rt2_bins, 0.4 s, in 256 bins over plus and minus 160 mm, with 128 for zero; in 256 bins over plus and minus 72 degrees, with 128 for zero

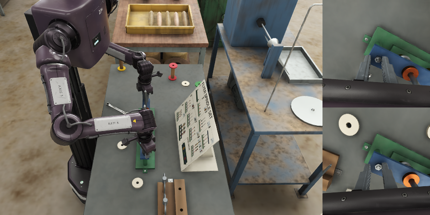R 404 -234 106, 1 2 -100, -73 68 1, 21. L 290 113 107, -1 -2 -100, 63 -78 1, 21. Base. Camera 642 -888 1124, -17 68 -72, 96 27 2

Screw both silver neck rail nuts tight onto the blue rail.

0 128 128 127 128 128 208 206 128 128 128 128 128 214 206 128 128 128
